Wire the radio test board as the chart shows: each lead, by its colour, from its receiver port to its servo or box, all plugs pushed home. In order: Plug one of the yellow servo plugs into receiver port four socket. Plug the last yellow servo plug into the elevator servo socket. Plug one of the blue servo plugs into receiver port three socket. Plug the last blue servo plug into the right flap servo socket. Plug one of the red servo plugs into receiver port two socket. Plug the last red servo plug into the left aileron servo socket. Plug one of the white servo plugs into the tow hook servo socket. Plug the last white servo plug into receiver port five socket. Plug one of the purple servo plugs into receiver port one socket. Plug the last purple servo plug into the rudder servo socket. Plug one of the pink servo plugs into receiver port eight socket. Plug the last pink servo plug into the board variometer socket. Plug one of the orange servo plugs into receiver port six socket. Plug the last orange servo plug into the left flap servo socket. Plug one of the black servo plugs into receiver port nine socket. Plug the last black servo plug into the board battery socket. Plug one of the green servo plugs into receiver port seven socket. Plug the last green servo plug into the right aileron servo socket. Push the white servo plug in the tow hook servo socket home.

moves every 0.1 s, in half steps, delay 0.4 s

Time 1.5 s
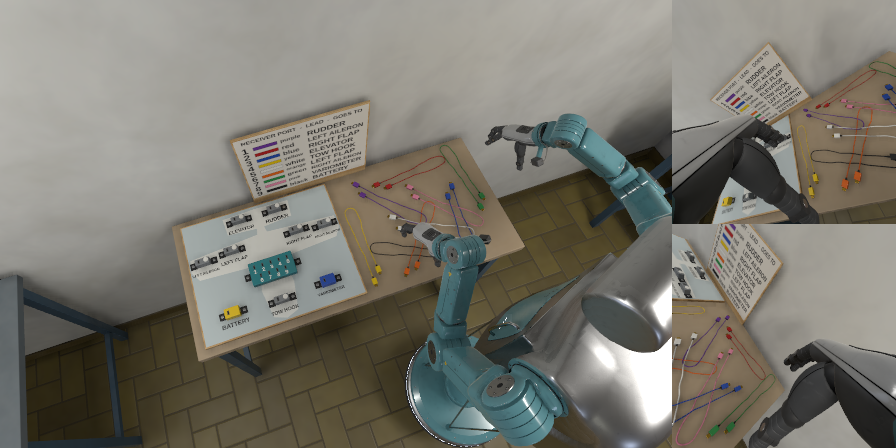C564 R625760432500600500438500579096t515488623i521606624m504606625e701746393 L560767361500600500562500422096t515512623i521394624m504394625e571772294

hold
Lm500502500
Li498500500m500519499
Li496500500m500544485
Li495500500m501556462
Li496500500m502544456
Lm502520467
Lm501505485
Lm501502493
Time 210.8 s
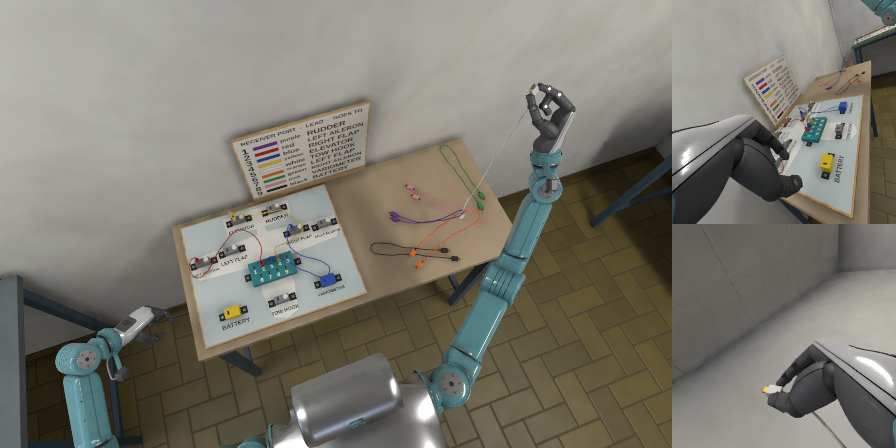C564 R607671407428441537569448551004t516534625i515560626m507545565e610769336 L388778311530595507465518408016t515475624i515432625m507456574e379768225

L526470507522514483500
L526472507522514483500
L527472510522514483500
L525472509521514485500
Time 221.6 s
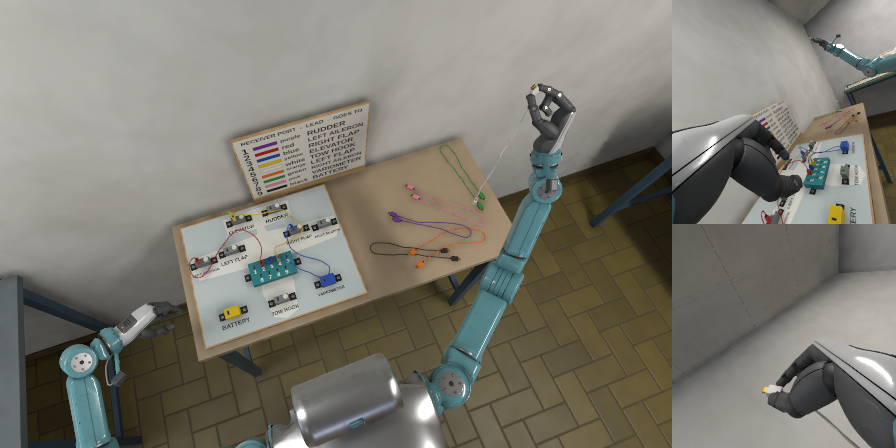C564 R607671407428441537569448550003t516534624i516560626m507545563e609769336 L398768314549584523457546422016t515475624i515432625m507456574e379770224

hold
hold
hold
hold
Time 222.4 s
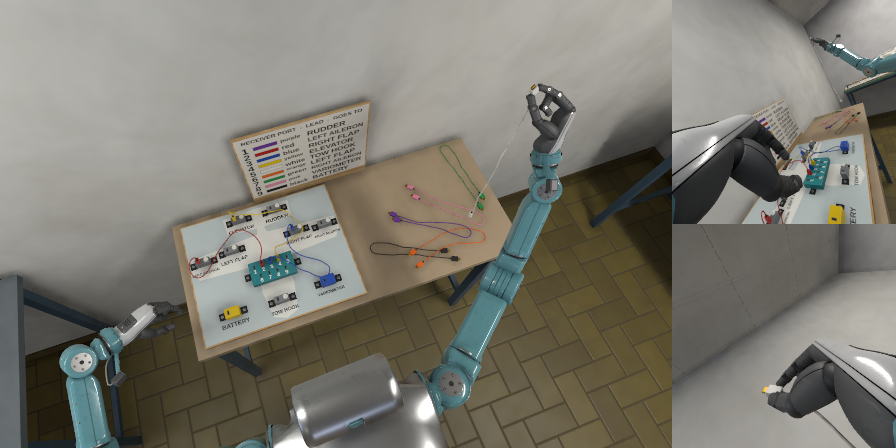C564 R607671407428441537569448550003t516534624i516560626m507545563e609769336 L398768314549584523457546422016t515475624i515432625m507456574e379770224

hold
R458516511494496487500 L494486499491496506500
R416530521488492474500 L486476496483490513500
R397538525485492467500 L478500493478486517500
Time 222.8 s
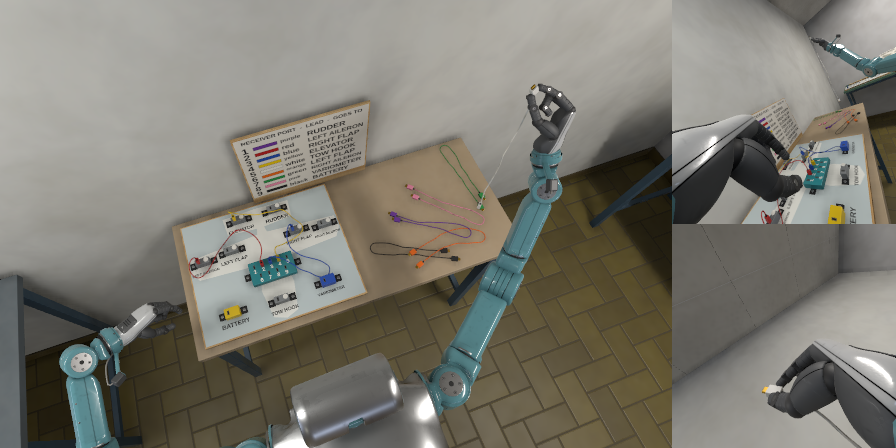C564 R607671407428441537569448550003t516534624i516560626m507545563e609769336 L398768314549584523457546422016t515475624i515432625m507456574e379770224

R396538523485492467500t502510498i502490497 L473534490478486517500
R397536521486490465500t501508498i501491497 L468558487478486517500
R399536522486490465500t501507498i501493498 L465564488478486517500
R398536524485492467500m499500501 L478544491485490509500
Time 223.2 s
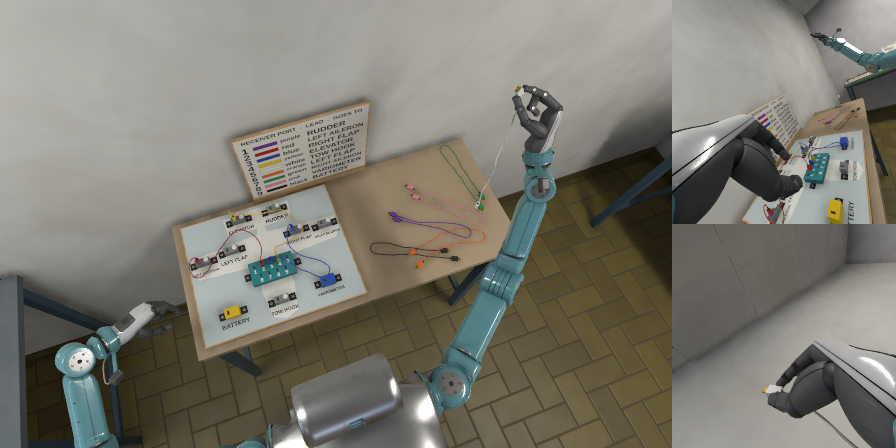C564 R595675410420453538560443556003t516534624i516560626m507545563e609770336 L395766314543588518459537417016t515475624i515432625m507456574e379768227

R398538524487492468500m499500502
R398536524487492468500
R398536524485492467500m500500501
R396536523485492467500e458464514
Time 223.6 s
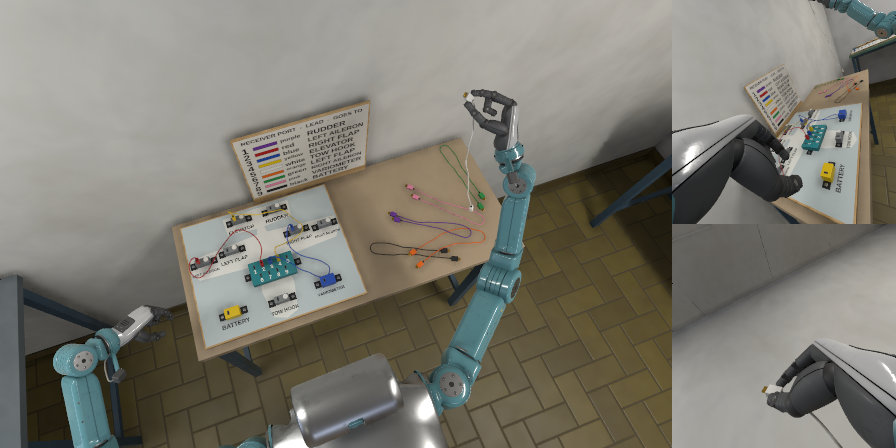C564 R573684415409478536541437566004t517533625i516560626m507545563e606767338 L388778311531595507464518408016t515475624i515432625m507456574e379769225

R396536523487492468500t500508498i501492498e452462513
R398536524487492468500
R401538519488492467500t501510497i502491497
R428544495491498466500t500508498i501492497m500500499
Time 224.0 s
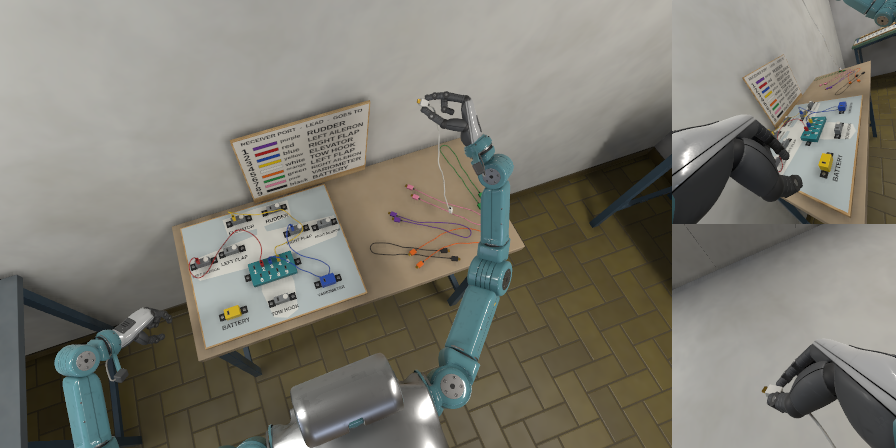C564 R550693420405504531522437575004t517533625i516560626m506545565e598761342 L388778311530595506465517408016t515475624i515432625m507456574e379769225

R459550472495504466500
R478556460497506467500t501509498
R477556457498506466500t501511497i502490497
R473554457498506466500t501512497i502489497
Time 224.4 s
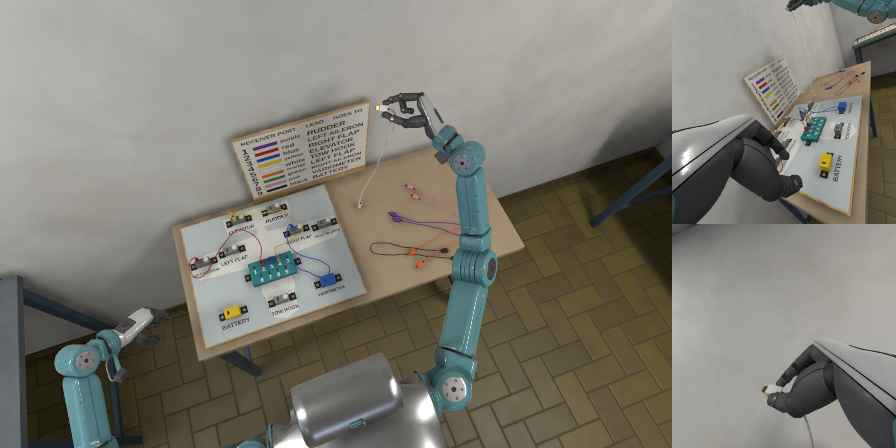C564 R529703424408530524502442581004t517533625i516560626m506545565e587755344 L388778311530595506465517408016t515475624i515432625m507456574e379769225

R473552457497504463500t501513496i502488496m500500499
R475552456497504463500t501514495i502486495e514488492 L500500500
R474552458497504463500i502485495
R473554457496506465500
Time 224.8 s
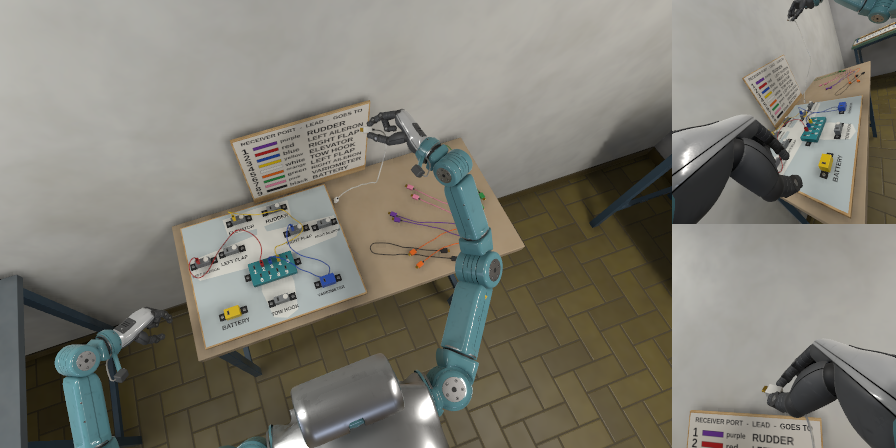C564 R523715416419552527492444583004t517534625i516560626m506545564e594757342 L388778311530595506465517408016t515475624i515432625m507456574e379769225

R470552458496506465500t501514496
R472554459497504463500
R473554457497504463500
R471554456499506464500
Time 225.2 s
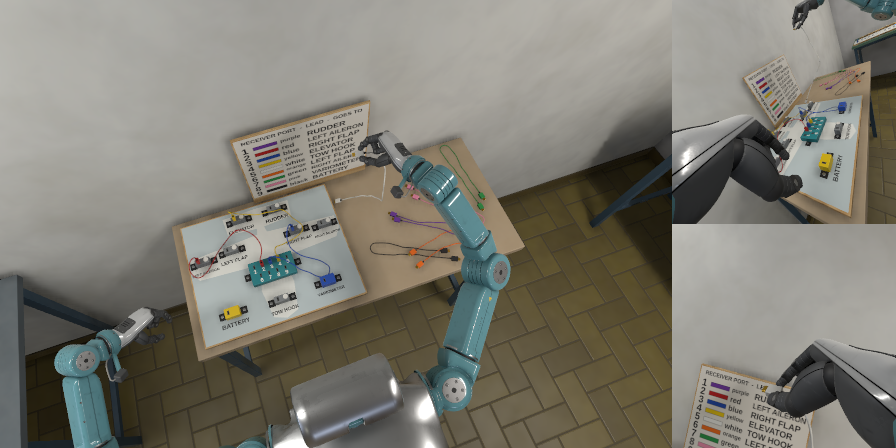C564 R518728407437572529481450584003t517534624i516560626m506545563e596755341 L388778311530595506465517408016t515475624i515432625m507456574e379769225

R468556457499506464500
R470558458497506463500
R471558456497506463500e466476502
R469558455497504463500e460478503
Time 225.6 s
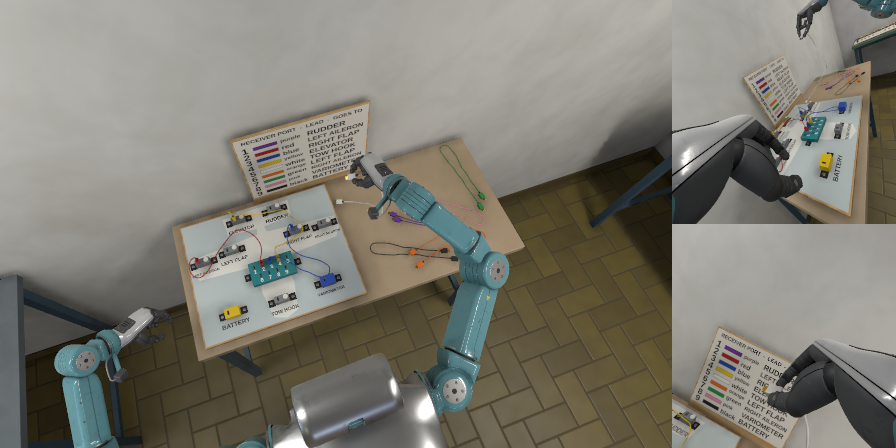C564 R513740398460587529472458586003t517534625i516559626m506545563e593753342 L388778311530595506465517408016t515475624i515432625m507456574e379769225

R469560455496504465500
R468564454496506465500t500512496i502488496
R468564454497506463500t500513496i502486496
R467566451497506463500i502488496
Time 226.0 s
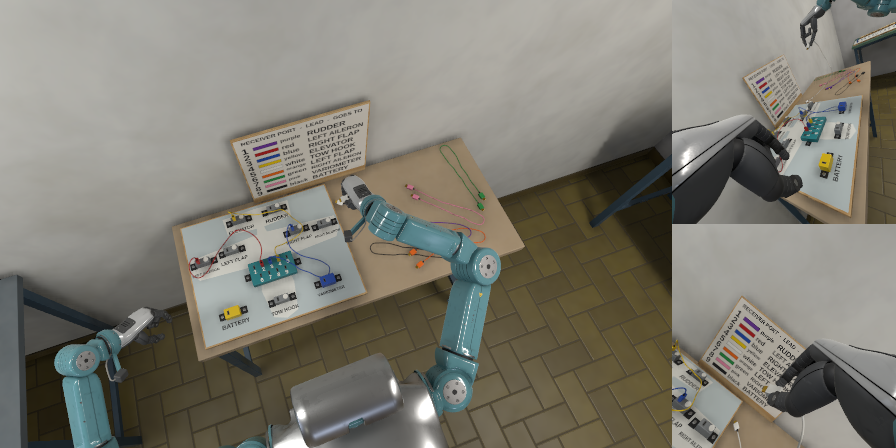C564 R508753389486595529466468588003t517534625i516559626m506545563e585749343 L388778311530595506465517408016t515475624i515432625m507456574e379769225

R465568450496506465500t501514495i502486495e432480495
R465572447496506465500e427464485
R464574444498506466500e423456476
R462578443498504466500t501514496e411468473
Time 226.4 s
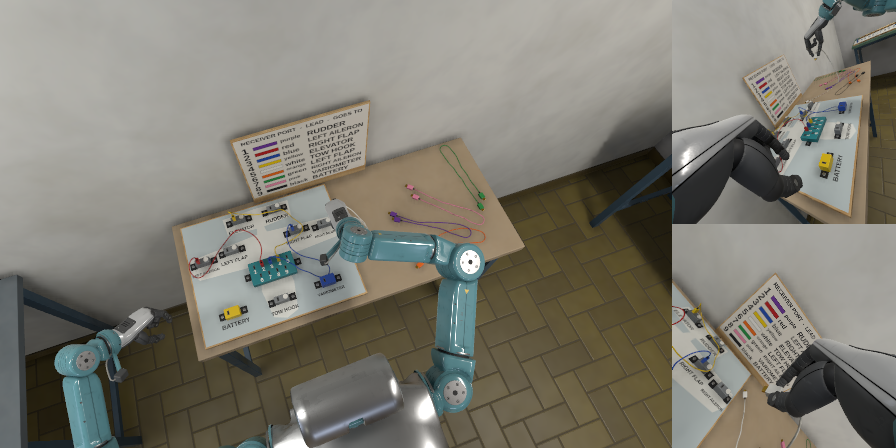C564 R502767379513595527463480590003t516534625i515560626m506545563e572748344 L388778311530595506465517408016t515475624i515432625m507456574e379769225

R462582443498504466500e403482470
R463586442498506468500e400496468
R465580443498506473500e406512470
R478550463498502485500e446518485
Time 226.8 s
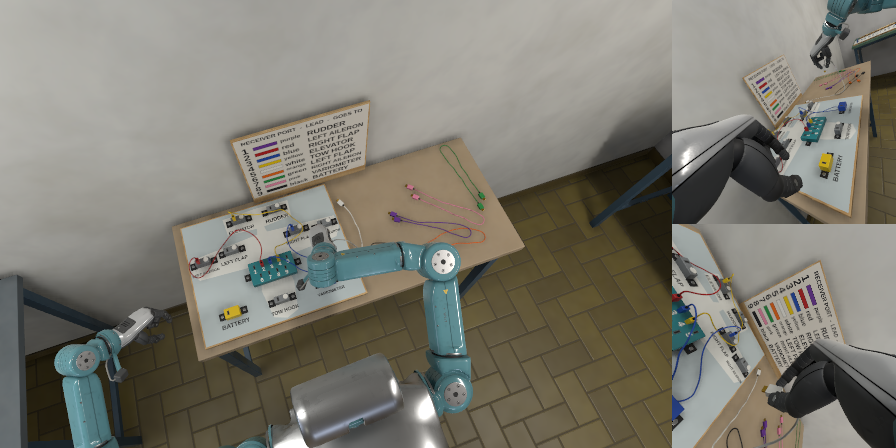C564 R495782367539589524463491592003t516534624i516559626m506545563e555740340 L388778311530595506465517408016t515475624i515432625m507456574e379769225

hold
hold
R500500500t501510497i502490497
Rt501507498i501493498
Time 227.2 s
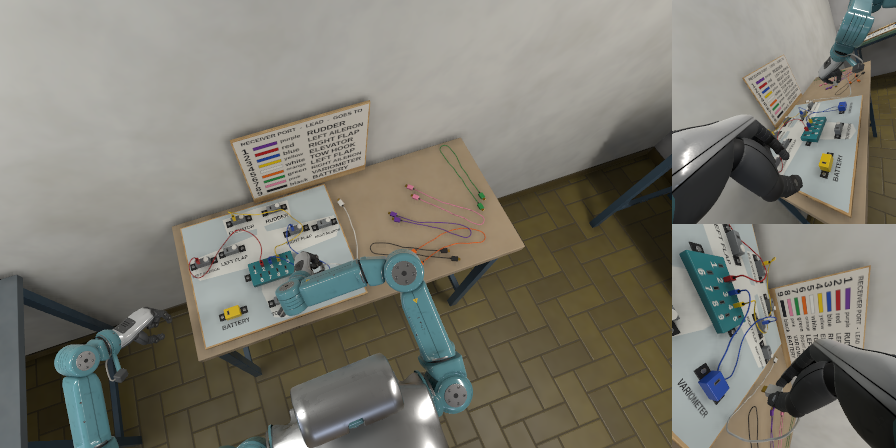C564 R488799355559578521465501594003t516534625i516559626m506545563e537742335 L388778310530595506465517408016t515475624i515432625m507456574e379769225

Rm500500501
Ri501493498m500500502
Rt500508498 B500501500
B500508500
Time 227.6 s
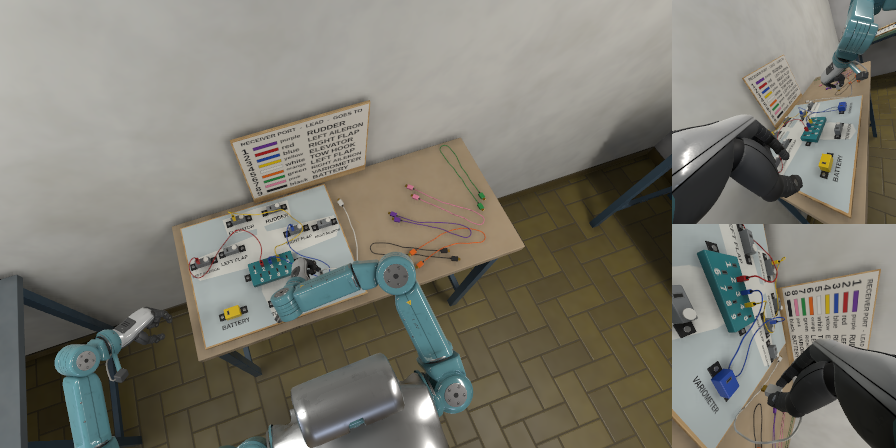C564 R488800355559578521465501594004t516534625i516559626m506545563e537742335 L388778311530595506465517408016t515475624i515432625m507456574e379769225

B500521500
B500536500
B500548500
B500554500
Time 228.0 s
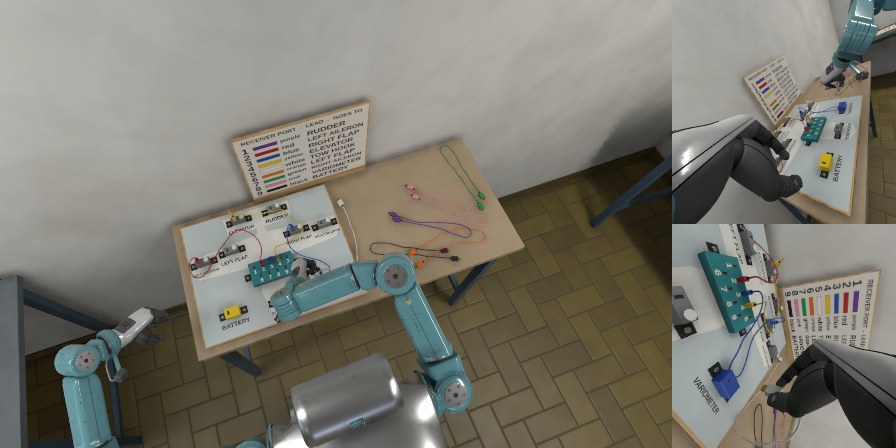C564 R487800355559578521465501594004t517533625i516560626m506544564e536742335 L388778311530595506465517408016t515475624i515432625m507456574e378769225

B500553500
B500547500
B501536500
B501521500
